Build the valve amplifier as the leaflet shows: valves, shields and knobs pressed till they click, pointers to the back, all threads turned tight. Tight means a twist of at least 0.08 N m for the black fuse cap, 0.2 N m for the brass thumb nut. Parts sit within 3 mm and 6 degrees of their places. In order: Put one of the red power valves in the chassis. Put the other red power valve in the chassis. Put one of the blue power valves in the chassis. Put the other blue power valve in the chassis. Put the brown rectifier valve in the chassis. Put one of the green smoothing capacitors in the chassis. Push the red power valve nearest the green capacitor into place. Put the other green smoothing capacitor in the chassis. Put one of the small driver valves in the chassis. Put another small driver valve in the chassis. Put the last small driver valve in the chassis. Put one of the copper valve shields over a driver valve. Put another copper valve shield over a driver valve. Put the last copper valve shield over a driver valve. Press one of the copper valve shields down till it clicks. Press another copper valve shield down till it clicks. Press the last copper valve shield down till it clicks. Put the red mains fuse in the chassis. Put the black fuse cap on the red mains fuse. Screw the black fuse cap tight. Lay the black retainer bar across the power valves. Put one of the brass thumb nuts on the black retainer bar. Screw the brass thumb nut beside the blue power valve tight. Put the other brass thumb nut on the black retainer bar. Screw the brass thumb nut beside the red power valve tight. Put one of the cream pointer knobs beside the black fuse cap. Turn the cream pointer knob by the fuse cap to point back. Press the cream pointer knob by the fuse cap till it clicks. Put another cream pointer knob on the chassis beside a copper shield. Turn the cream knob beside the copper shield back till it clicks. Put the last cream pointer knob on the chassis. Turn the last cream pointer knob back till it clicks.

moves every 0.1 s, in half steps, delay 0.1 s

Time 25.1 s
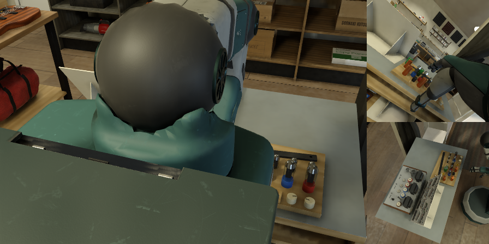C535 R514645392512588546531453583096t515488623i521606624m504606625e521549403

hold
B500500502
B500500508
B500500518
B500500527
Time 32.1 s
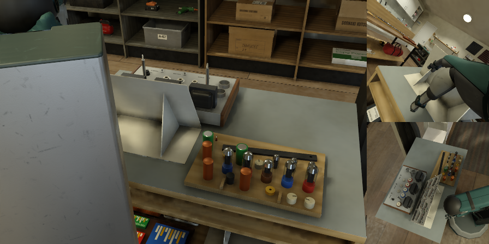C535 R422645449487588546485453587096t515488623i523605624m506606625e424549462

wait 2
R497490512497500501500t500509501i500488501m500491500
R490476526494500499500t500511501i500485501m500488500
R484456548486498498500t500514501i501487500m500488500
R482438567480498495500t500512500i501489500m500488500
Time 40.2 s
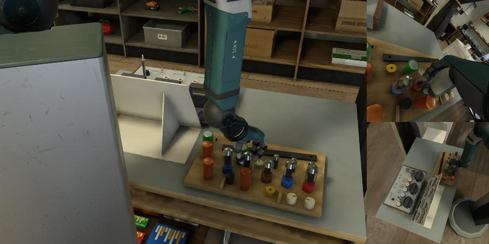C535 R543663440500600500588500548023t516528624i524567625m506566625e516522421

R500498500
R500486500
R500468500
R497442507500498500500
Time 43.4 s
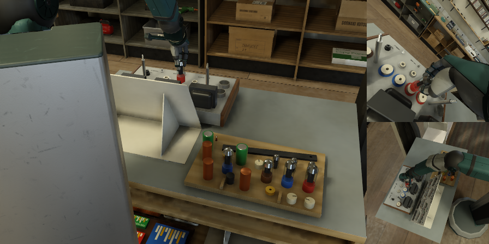C535 R498642547500600500534500594023t515528624i524566625m506566625e470527461

R501502498
hold
hold
hold
R502508501
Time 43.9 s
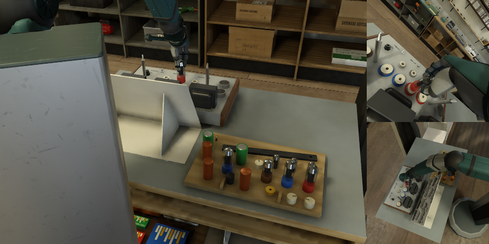C535 R498643547500600500534500594023t515528624i524566625m506566625e471527461

R504516500
R504522500
R502518501
R500514500
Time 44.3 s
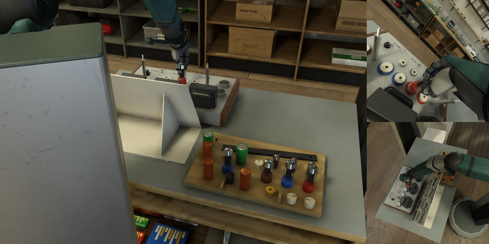C535 R498646548500600500534500594023t515528624i524566625m506566625e471530461

R499512497
hold
hold
hold
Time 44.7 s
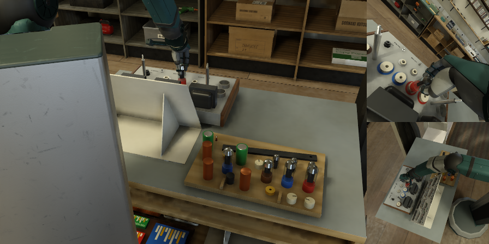C535 R498647547500600500534500594023t515528624i524566625m506566625e471532461

hold
R500514500t502523492i498488496m500488495
R500520500t504535484i498482494m499482492
R499526497t504536484i498481494
R497532496t504536483i497480493m499481491
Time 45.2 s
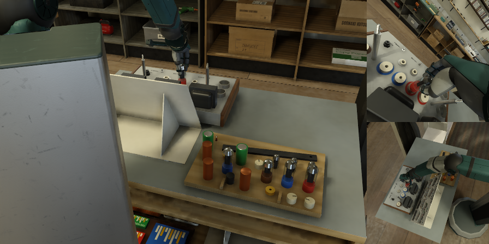C535 R499647548501600501534499594021t515529623i524566625m506566625e471533461

R497536496t505536483i497481493m500481492
R499534497
hold
hold
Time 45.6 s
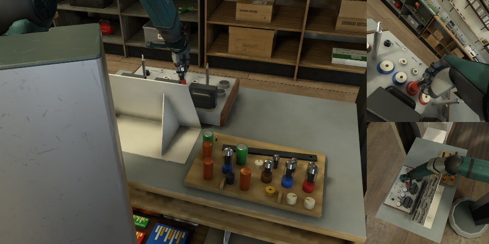C535 R498649548501600501534499594021t515529623i525565625m505565624e471535461

R499532497
hold
hold
R499524497
R499514497
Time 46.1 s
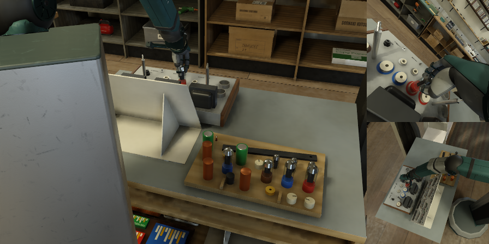C535 R499649548501600501534499594021t515529623i525565624m506565624e471535461

R499504497
R499498497
R499496497
hold
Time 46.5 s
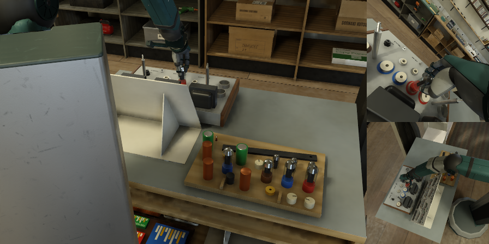C535 R499649548500600500534500594021t515529623i525565625m506565625e471533461

hold
Rt503529489i497486496m500486494
Rt501510498i499495499m500495499
Rt500499500i500501500m500501500
Rt500497500i500503500m500503500
Rt500496499i500504499m500504499
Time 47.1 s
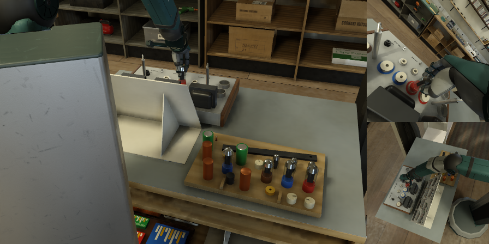C535 R498648547500600500534500594025t515527624i525567625m506567625e471533461

Rt500491500i499508500m500508500
Ri499508500
Rt500496501i499503501m500503501
hold
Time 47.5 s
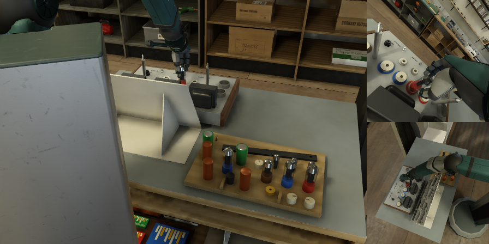C535 R498648547500600500534500594041t515519624i524575625m506575625e471532461

Rm500499500
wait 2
R500484500
R500466500t500498500i500502500m500502500
R504450495500502500500
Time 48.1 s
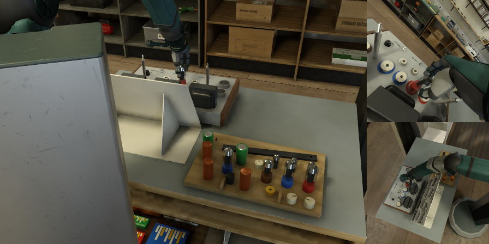C535 R498647547500600500534500594040t515519624i524574626m506574625e471531461

R509446485
R528452460500506500500
R546466435499512502500
R560480418499516502500
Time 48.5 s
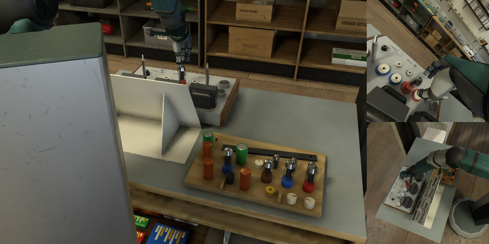C535 R501637543501600500536499593043t515518624i524576626m506576626e472519460

R564490411500516500500
R565496409498516499500
R565498409497518501500
R567500408497518501500
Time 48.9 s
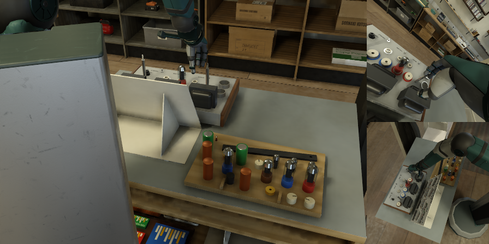C535 R514634525500600501547499588043t515518624i524576626m506576626e480508454

R567502408500518500500
R567504408500520500500
R567506408500520500500
R568508406498520499500
